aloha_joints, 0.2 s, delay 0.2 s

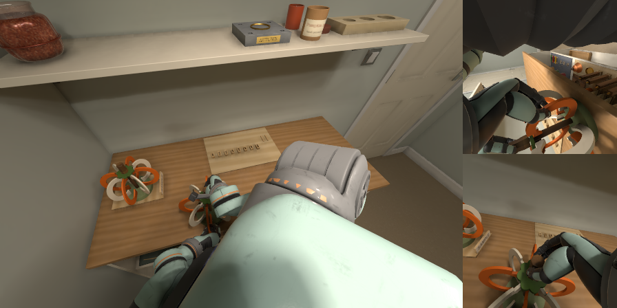R joints -24 28 -24 141 6 -101 136, 278 -276 192, 46 20 -87, 39 -92 -1, 22, tips 13 21 104, 18 56 105, 4 57 105. L joints 25 8 -77 94 46 -40 -64, 205 -193 116, 52 -52 -68, 72 69 2, 1, tips 14 -30 105, 18 -44 105, 4 -44 105. Torso joints 440. Base. Head -57 49. Camera 34 -67 750, 36 -55 -76, -84 -55 0
[0.443, 0.139, -1.351, 1.645, 0.810, -0.700, -1.123, 0.01, 0.014, -0.030, 0.105, 0.018, -0.044, 0.105, 0.004, -0.044, 0.105, -0.421, 0.481, -0.415, 2.455, 0.102, -1.769, 2.372, 0.28, 0.013, 0.021, 0.104, 0.018, 0.056, 0.105, 0.004, 0.057, 0.105, 0.440, 0.000, 0.000, 0.000, -0.994, 0.855]

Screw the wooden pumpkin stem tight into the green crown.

[0.443, 0.138, -1.352, 1.641, 0.810, -0.696, -1.124, 0.00, 0.016, -0.045, 0.100, 0.018, -0.040, 0.103, 0.004, -0.035, 0.100, -0.434, 0.825, -0.405, 2.463, 0.209, -1.404, 2.229, 0.46, 0.013, 0.015, 0.104, 0.018, 0.064, 0.105, 0.004, 0.064, 0.105, 0.441, 0.000, 0.000, 0.000, -0.993, 0.855]
